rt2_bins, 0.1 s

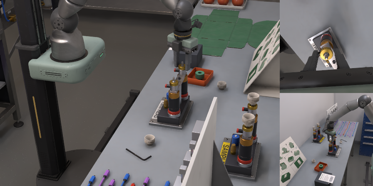R 565 -78 185, 0 0 -100, 92 -40 0, 40. Base. Camera 940 -1644 999, -29 82 -50, 95 31 -4

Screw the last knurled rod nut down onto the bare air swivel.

0 128 128 128 128 128 147 161 128 128 128
